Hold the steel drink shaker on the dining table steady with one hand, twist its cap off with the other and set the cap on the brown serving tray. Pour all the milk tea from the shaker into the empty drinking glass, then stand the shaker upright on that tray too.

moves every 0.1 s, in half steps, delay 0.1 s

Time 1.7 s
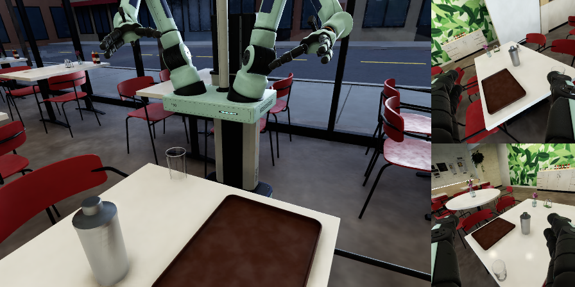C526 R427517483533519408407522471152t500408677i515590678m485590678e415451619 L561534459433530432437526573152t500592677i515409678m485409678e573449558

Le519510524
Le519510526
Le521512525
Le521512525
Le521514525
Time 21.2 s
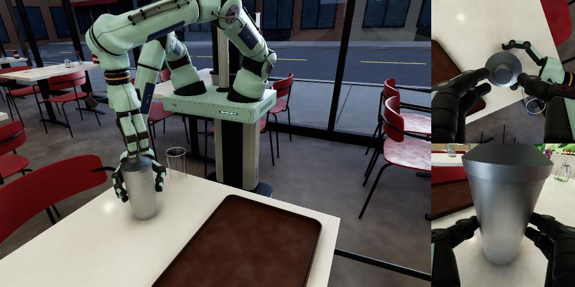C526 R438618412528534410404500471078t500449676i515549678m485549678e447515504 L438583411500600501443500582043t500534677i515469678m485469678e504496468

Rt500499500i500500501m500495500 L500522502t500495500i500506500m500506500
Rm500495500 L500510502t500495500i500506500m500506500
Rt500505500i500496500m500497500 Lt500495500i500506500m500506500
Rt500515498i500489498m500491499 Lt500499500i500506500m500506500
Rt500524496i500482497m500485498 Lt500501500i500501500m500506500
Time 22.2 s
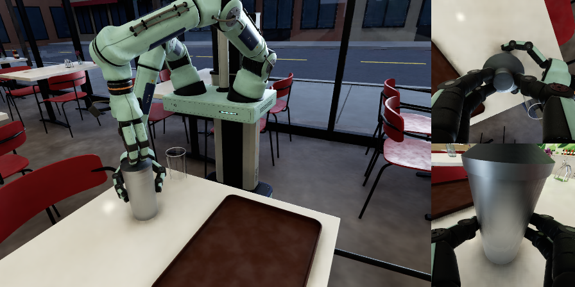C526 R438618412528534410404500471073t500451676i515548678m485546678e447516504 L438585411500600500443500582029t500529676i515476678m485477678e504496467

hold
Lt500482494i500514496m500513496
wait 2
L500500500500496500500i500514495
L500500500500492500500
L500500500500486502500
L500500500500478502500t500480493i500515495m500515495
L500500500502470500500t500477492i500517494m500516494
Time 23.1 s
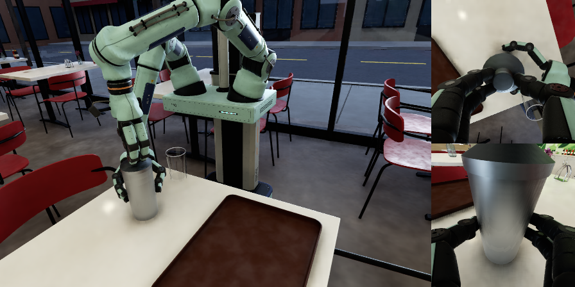C526 R437618412528534410405500470073t500452676i515548678m485546678e446516504 L438585411500600499437500578029t500528676i515477678m485477678e504495468

L500500500502464500500t500476491i500518494m500517494
L500498500500460500500
L502498502500458500500
L500496502500458502500
R498500500500504500500 L500492500502460502500i500516494m500519493
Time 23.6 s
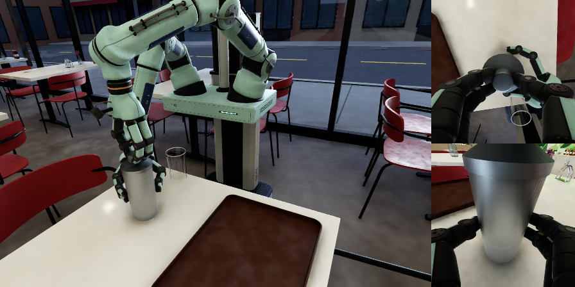C526 R438618413529534411405500469072t500452676i515547678m485547678e446516504 L438585411500600499414500551028t500528676i515478678m485476678e502495469

L500488500502460500500
L500482500500462500500
L500478502500468500500
L502480502500476500500
L500488500500486500500
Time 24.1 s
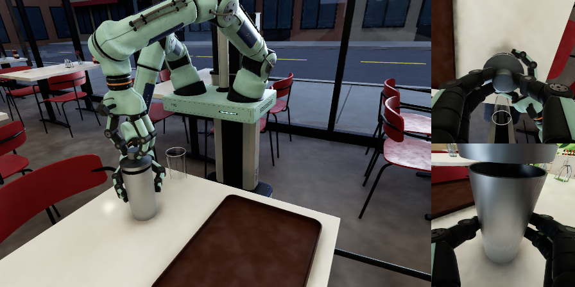C526 R437618413528534410404500471072t500452676i515548678m485547678e446516504 L438581411500600500403500523028t500528676i515479678m485476678e501493471

hold
hold
hold
L506492498
L518482496
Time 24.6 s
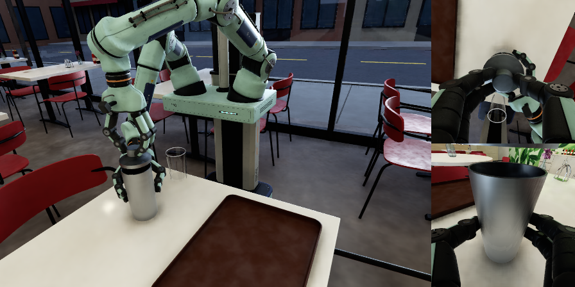C526 R437618413528534410404500471072t500452676i515548678m485547678e447516504 L439580411500600500402500521028t500528676i515479678m485476678e502493471

L540476489
L560476482
L581482474
L595494471
L603502469e570480488
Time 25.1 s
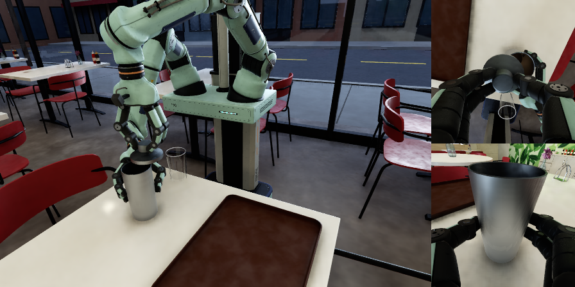C526 R437618413528534410404500471072t500452676i515548678m485547678e447516504 L456576405500600500402500521028t500528676i515479678m485476678e513486470

L603506469
L601512469
L599520471
L599528471
L599534469
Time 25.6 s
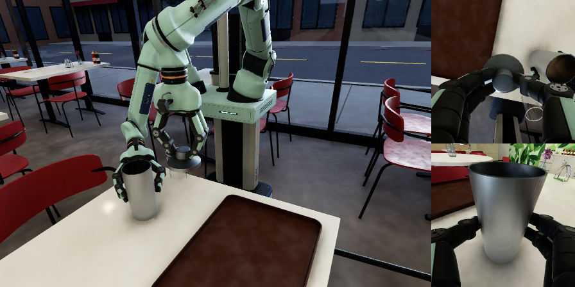C526 R437618413528534410404500471072t500452676i515548678m485547678e447516504 L480579398500600500402500521028t500528676i515479678m485476678e530483467

L595540471
L591544474
L591548474e547520481
L591548472
L591550472
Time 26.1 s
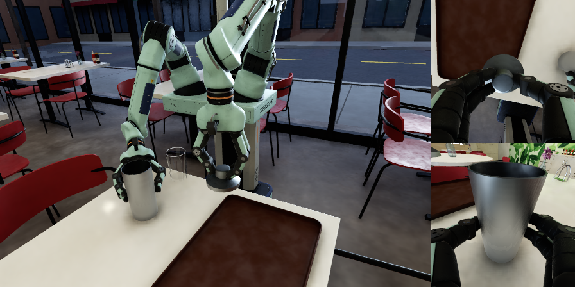C526 R437618413528534410404500471072t500452676i515548678m485547678e447516504 L505591390500600500402500521028t500528676i515479678m485476678e542487463

L591550474
L589550474
L589550474i500514495m500521492
L579562476
L565574480
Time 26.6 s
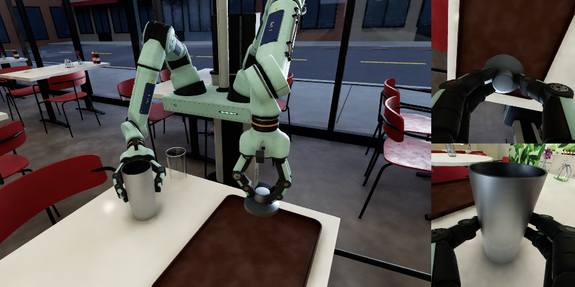C526 R437618413528534410404500471072t500452676i515548678m485547678e447516504 L529605382500600500402500521028t500528676i515479678m485476678e552496458

L544576487
L524572493
L508556498e508534486
L502542500
L500528500
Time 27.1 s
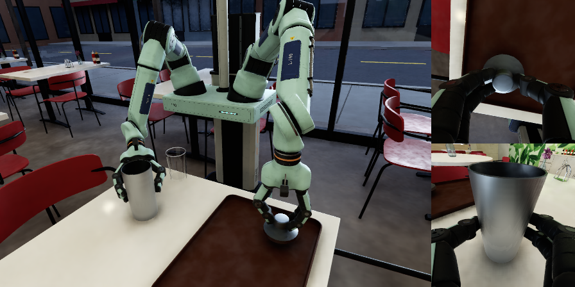C526 R437618413528534410404500471072t500452676i515548678m485547678e447516504 L538624379500600500402500521028t500528676i515479678m485476678e554507453

L500520502t500482494i500510497m500517494
L500508500t500484495i500509497m500515495
hold
hold
hold
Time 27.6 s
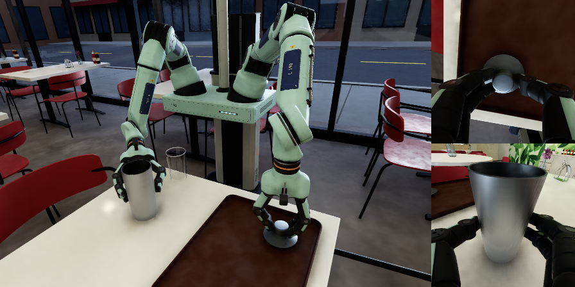C526 R437618413528534410404500471072t500452676i515548678m485547678e447516504 L538627379500600500402500521028t500528676i515478678m485476678e554509452

R500490500 L500500502t500492498i500505499m500508498
R500480500 L500500504t500499500i500501500m500501500
R500458500 Lt500501500i500499500m500499500
R500440500
R500416498500498500500 Lt500500499i500499500m500499500
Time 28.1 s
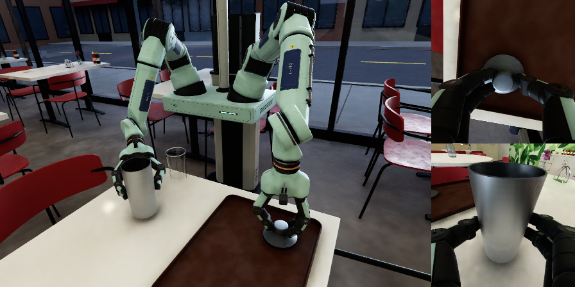C526 R437613413527534410404500471072t500452676i515548678m485547678e447509506 L538627380500600500402500521032t500530677i515477678m485475679e554508452

R500404500502496498500 Lt500501500i500499500m500499500
R500394506504492494500 Lt500505500i500495500m500495500
R502394516508488492500 L500498500t500509500i500487499m500489499
R511404536510486492500 L500488500t500511500i500485499m500488499
R520422559510486492500 L500476502t500511500i500486500m500488500
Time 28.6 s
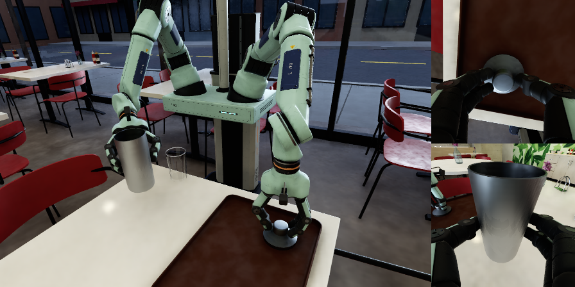C526 R439585416536537414407506464072t500452676i515548678m485547678e442486519 L538626380500600500402500521050t500539677i515466678m485465678e554508452

R528450583508484490500 L500456502496500500500t500511500i500488500m500490500
R533474595508484490500 L500438504490500502500t500511500i500489500m500489500
R533492597510484490500 L498420510480500505500t500511500i500489500m500489500
R533496595510484490500e479470531 L500412516472500505500i500491500m500491500
R533500597508484490500 L501408522468500507500t500503500i500495500
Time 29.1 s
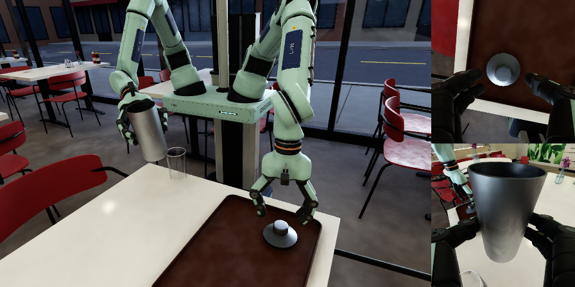C526 R447578440550540423413518453072t500452676i515548678m485547678e436473531 L538609381497599487402500521083t500555677i515449678m485449678e558490462

R535500599508484490500 L501408526466500507500
R535500601510484490500 L503406532466500507500t500499500
R535500601510484490500 L503406536464500507500e529416595
R535502601510482490500 L503408538464500509500e525426597
R537500599510482490500 L501410536466500509500
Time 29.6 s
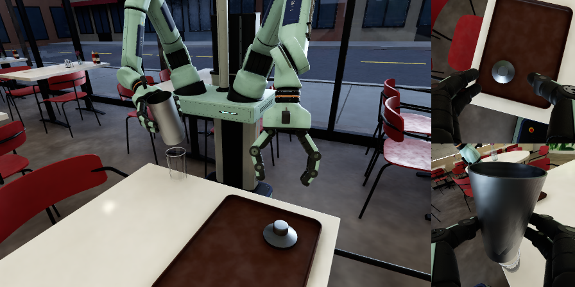C526 R456578464561541432421527445072t500452676i515548678m485547678e430467540 L538586388492591458402501521085t500555677i515448678m485447678e565466486

R528502583510484492500t500524496i500480497m500479496 L501426528474500507500
R520504561508488494500 L501448522482500504500
R515506548506490494500 L502464514486500502500
R515504544506490494500 L500466512486500502500e497480538
R511506540506492494500 L500468512486500502500e497482532
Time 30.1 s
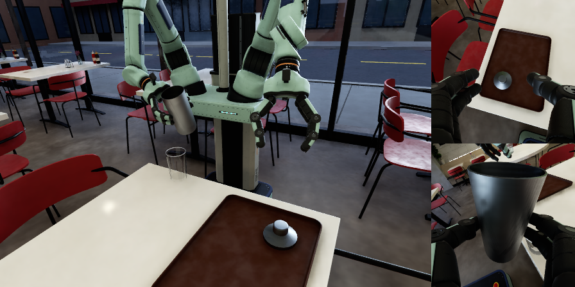C526 R462579483571541442430536439072t500452676i515548678m485546678e425465544 L538570394487579441402500521085t500555677i515448678m485447678e565457502

R507512528504494496500 L500478510490500500500e493486522
R504518516502494496500 L500488504494500500500e488490514
R502518512502496496500 L500490502e486494512
R502516514502496498500 L500488506498500502500e488492512
R504516514502496498500 L498492508e482492510
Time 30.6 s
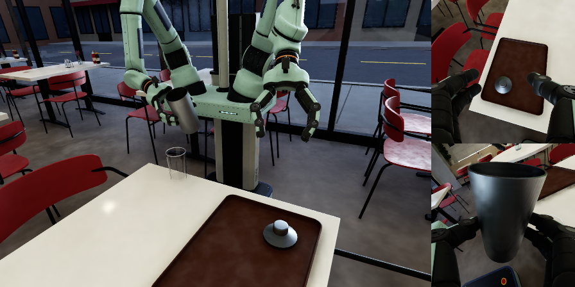C526 R464583489575540447434540437072t500452676i515548678m485546678e422468540 L538565395486575435402500521085t500555677i515448678m485447678e563454506

R504518512504496498500 L498496508498500502500e474492507
R502520512 L498496504496500500500e470492509
R502516514502496498500 L500488502496500500500e468492511
R502522514502496496500 L502480504494500500500e472490515
R502548514506492494500e487548452 L502478504494500500500e476490519
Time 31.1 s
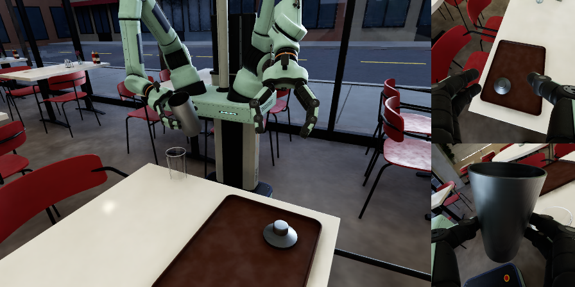C526 R465588493577539451437543435072t500452676i515548678m485546678e419473535 L538563397485573433402500521085t500555677i515448678m485447678e556452509

R502570512508490494500 L502480504494500500500e484492516
R500568504506492494500
R498552496504494496500
R496534494502496498500 L500500500
R496518496
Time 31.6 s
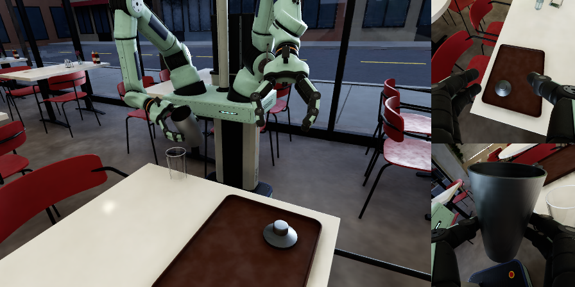C526 R466603494583538458444549433072t500452676i515548678m485546678e415489523 L538559398485571431402500521085t500555677i515448678m485447678e554451511

R498508498
R500502500502500500500
hold
hold
hold
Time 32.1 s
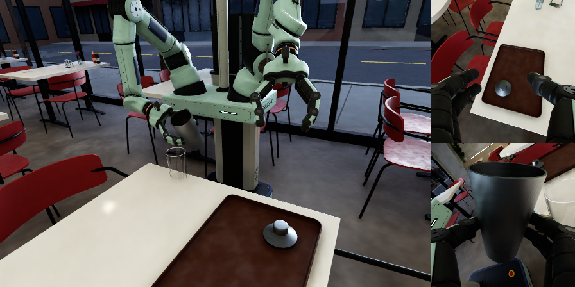C526 R465605493583538459444549433072t500452676i515548678m485546678e415490522 L538559398485571431402500521085t500555677i515448678m485447678e554451511

R498500500502500498500
R500502498508500496500
R502504494516500492500
R506504490522500489500
R512504486528500485500
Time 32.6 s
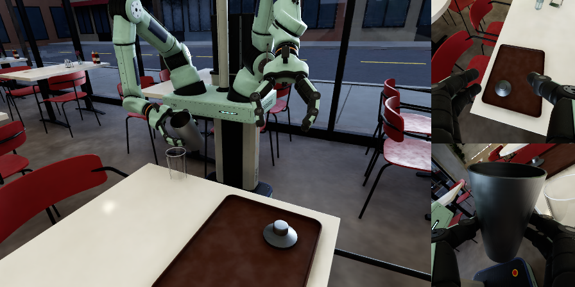C526 R466606492585537463447559439072t500452676i515548678m485546678e416492521 L538559398485571431402500521085t500555677i515448678m485447678e554451511

R516502482532500483500
R515500480534500483500
R513496478532500483500e524518483
R508494484530500483500
R502492488530500483500
